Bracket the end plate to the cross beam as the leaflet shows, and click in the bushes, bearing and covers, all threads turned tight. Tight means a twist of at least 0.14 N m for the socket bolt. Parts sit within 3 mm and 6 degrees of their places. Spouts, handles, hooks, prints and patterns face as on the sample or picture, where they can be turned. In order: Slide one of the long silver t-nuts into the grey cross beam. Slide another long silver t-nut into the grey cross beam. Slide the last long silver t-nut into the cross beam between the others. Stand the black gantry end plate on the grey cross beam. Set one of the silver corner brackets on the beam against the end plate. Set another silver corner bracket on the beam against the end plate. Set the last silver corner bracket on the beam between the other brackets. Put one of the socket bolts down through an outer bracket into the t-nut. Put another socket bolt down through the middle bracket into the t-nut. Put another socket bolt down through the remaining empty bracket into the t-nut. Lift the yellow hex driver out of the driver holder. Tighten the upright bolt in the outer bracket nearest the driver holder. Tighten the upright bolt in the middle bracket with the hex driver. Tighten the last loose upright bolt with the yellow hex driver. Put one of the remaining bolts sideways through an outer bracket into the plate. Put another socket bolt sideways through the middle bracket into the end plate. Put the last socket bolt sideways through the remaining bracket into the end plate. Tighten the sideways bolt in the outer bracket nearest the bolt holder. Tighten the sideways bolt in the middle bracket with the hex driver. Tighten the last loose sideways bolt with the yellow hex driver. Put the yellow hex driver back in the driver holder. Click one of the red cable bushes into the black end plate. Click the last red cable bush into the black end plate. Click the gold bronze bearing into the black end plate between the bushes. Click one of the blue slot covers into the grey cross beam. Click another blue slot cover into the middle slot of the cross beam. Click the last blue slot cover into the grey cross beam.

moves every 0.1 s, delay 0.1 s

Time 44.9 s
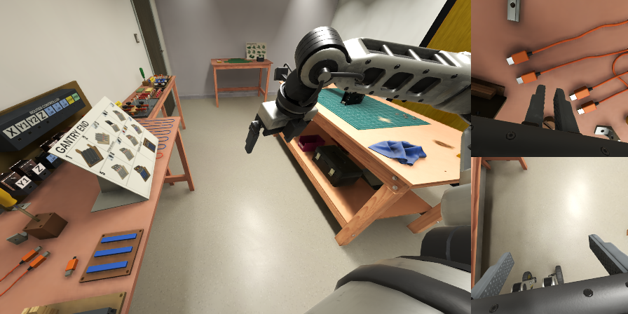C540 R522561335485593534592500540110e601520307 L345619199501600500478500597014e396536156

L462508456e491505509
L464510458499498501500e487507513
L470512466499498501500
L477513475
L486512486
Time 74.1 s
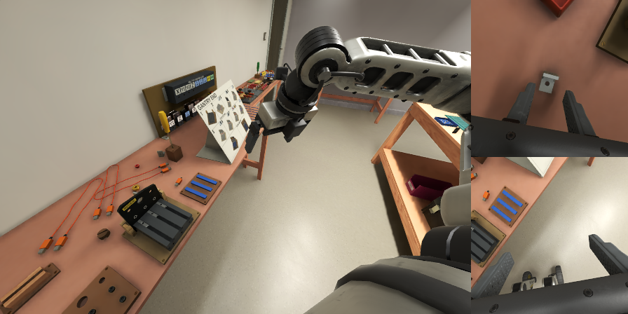C540 R522561335485593534592500540110e601521307 L330623173505598521597500476042e387528167

hold
hold
L500502500
L499504501499502500500
L499507503499503500500
L500509505500503500500
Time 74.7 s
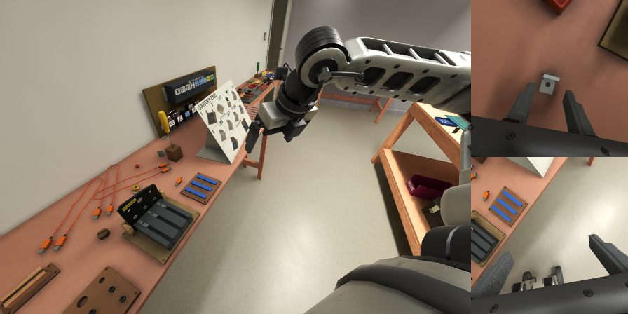C540 R522561335485593534592500540110e601521307 L330625174505598520597500474042e386529168

L501510506500502500500
L501510505
L501507504
L501503503
L501501501
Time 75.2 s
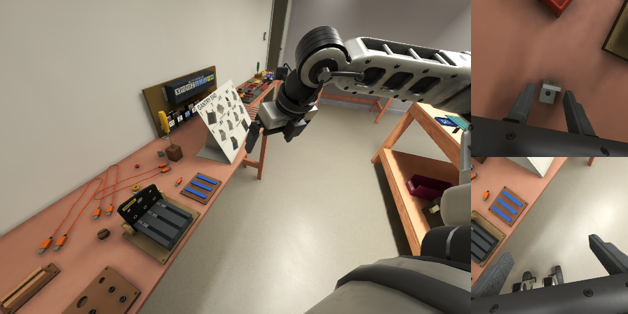C540 R522561335485593534592500540110e601521307 L330629176505598520596500472042e384531170

hold
L500500500500500500479
hold
hold
hold
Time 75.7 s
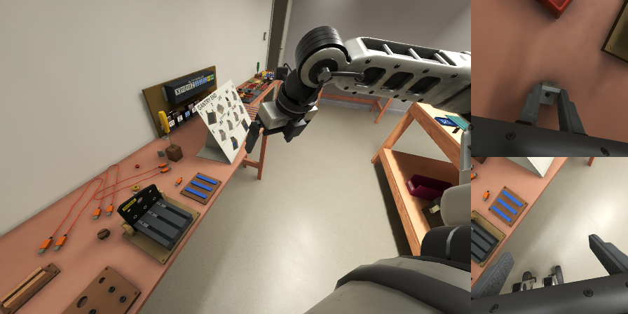C540 R522561335485593534592500540110e601521307 L330629177506598520596500472024e384531170

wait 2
L500497500
L500493500
L500484500
L500474500
L500467500e513486484
L500464500
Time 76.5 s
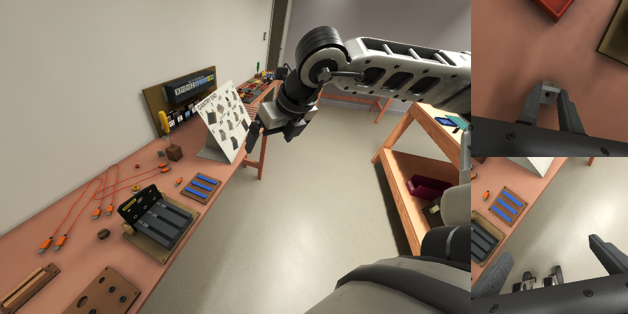C540 R522561335485593534592500540110e601521307 L330623177505598519596500472024e387527167

L500471500
L500481500
L500491500
L500497500
hold
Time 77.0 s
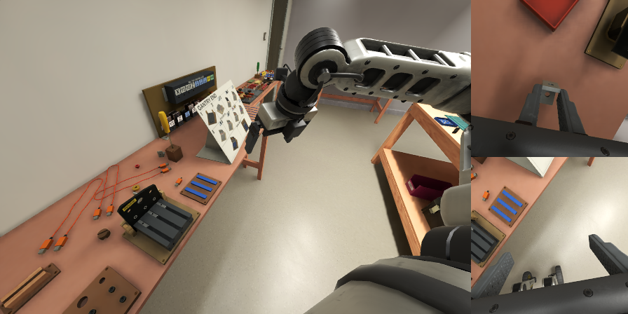C540 R522561335485593534592500540110e601521307 L330610176505598519596500472024e391522162

hold
B500500497
B500500487
B500500474
R501500500 L500500501 B500500461
L500500502 B500500449
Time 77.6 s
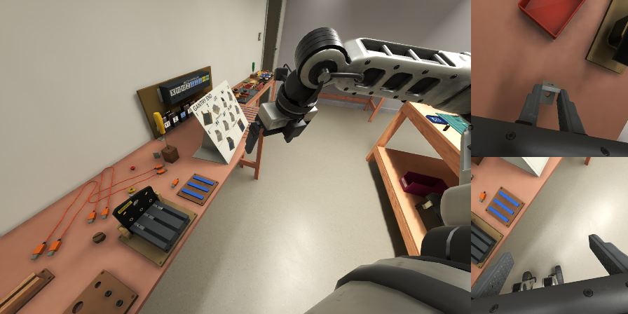C540 R522561335485593534592500540110e601521307 L330610177506598520596500472024e391522162

R501500500 B500500439
R501500500 L500500501500501500500 B500500431
B500500427
L500500501 B500500424
B500500424
